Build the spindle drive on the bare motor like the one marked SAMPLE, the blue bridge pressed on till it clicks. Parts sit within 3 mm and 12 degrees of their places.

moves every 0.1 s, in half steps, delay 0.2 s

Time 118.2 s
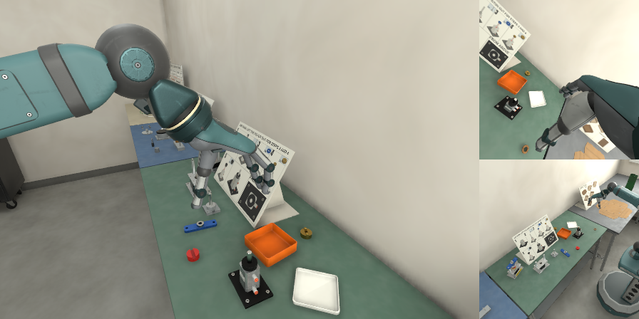C525 R495557340500600501590500543096t515488623i521606624m504606625e394532287

hold
R500498500
R500490500e500490500
R500480500e500478500
R500468500e500466500
R500460500e500460500
R500452500e500456500
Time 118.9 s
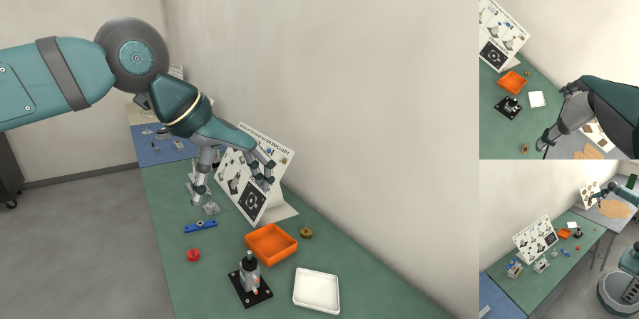C525 R495554340500600501590500543096t515488623i521606624m504606625e395530287

R500444500e503456501
R500448500e503456501
R500452500e500456500
R500456500e500456500
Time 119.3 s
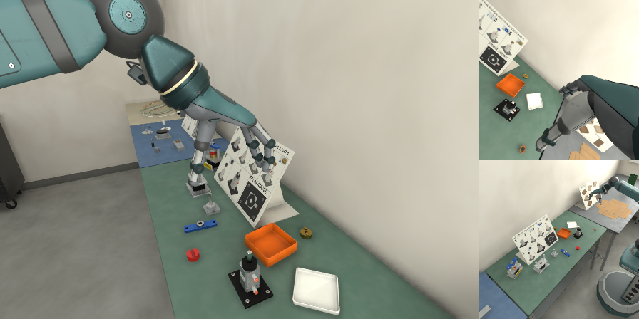C525 R495544340499600501590500543096t515488623i521606624m504606625e395521287

R500456500e500456500
R500460500e500456500
R500458500e500456500
R500454500e500456500
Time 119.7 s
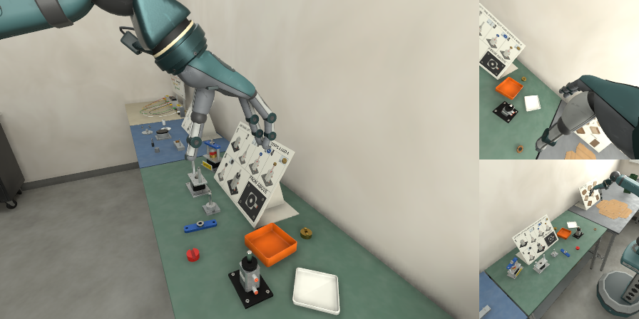C525 R495536340500600501590500543096t515488623i521606624m504606625e395512287

R500456500e500456500
R502458499e500456500
R502456499e500456500
R500454500e500456500
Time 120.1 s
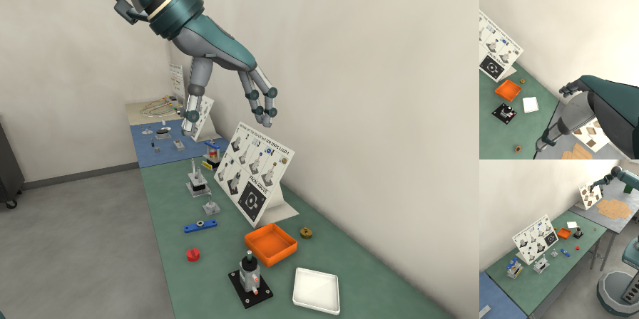C525 R495526340499600501590500543096t515488623i521606624m504606625e395502287

R500456500e500456500
R500458500e499456498
R500458500e499456498
R499456498e499456498
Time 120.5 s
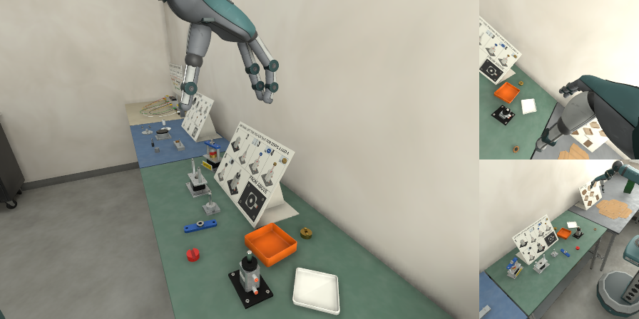C525 R495516340500600501590500543096t515488623i521606624m504606625e395493287

R499456498e500456500
R500456500e500456500
R500458500e500456500
R500464500e497456499
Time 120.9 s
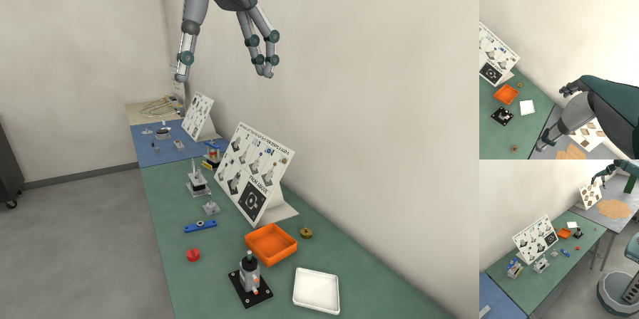C525 R495507340500600501590500543096t515488623i521606624m504606625e395484287

R500472500e497460497
R500484500e497474499
R500494500
hold
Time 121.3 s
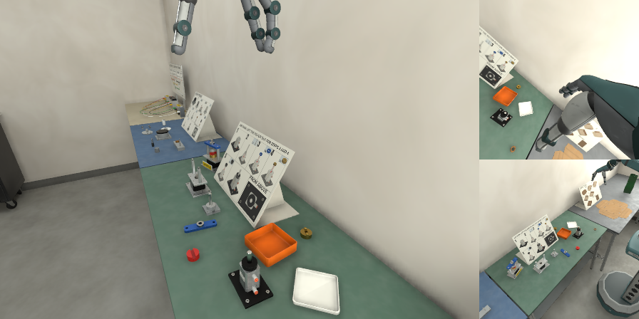C525 R495500340500600501590500543096t515488623i521606624m504606625e395475287

hold
hold
B500500501
B502500507
B505500516
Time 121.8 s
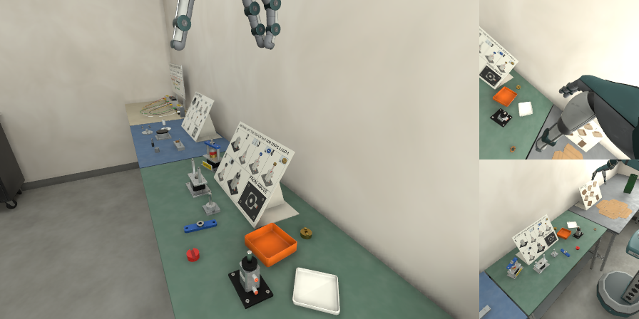C525 R495499340500600501590500543096t515488623i521606624m504606625e394474287

B508500527
R501500502 B510500537
B512501547
R498500501 B515501556
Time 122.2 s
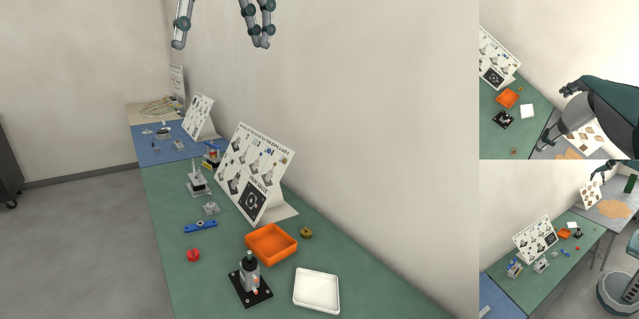C525 R494499346500600501589500546096t515488623i521606624m504606625e395474289

R499500503 B517501563
B519501568
B521501575
B522502579
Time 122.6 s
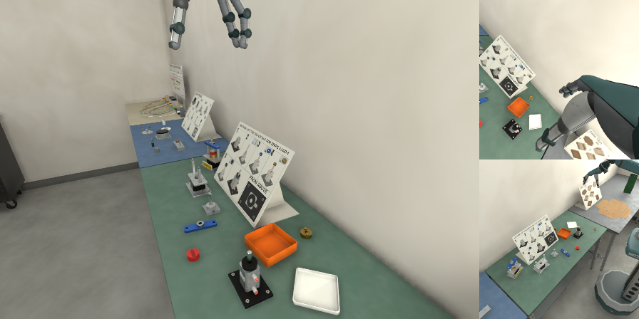C525 R486499367499600501580500559096t515488623i521606624m504606625e398474295

B523502583
B523502583
B523502583
B522502582
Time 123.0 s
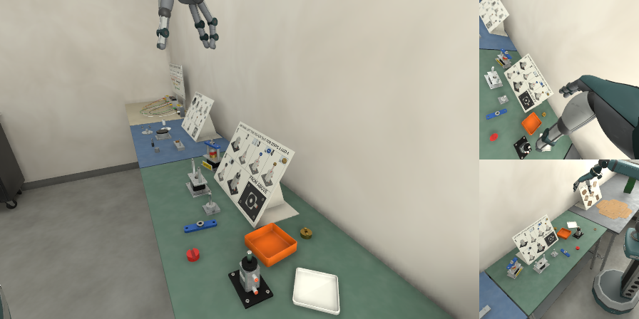C525 R470499396499600501565500576096t515488623i521606624m504606625e401474306

B522502580
B521502575
B520502570
B518501564
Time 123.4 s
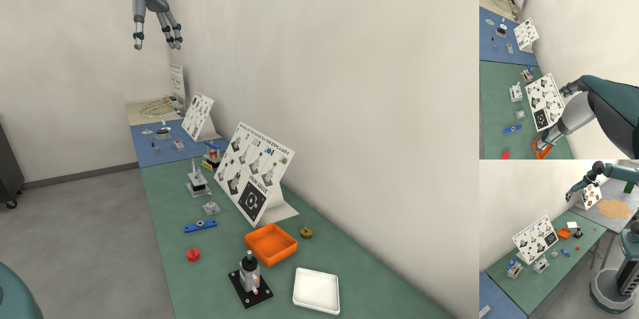C525 R447499421499600500545500589096t515488623i521606624m504606625e400474317

B516501557
B513501549
B511501540
B508501530
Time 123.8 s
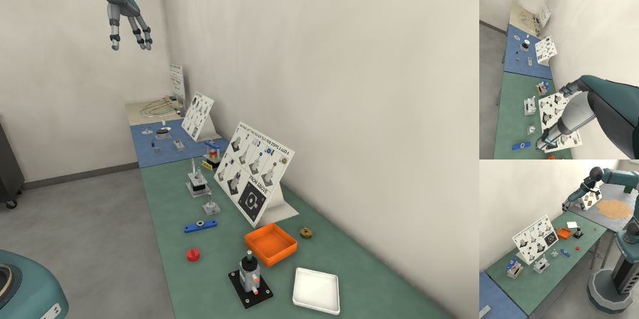C525 R424499437499600500527500596096t515488623i521606624m504606625e398474326

R502498499 B506501521
hold
R502500499
hold
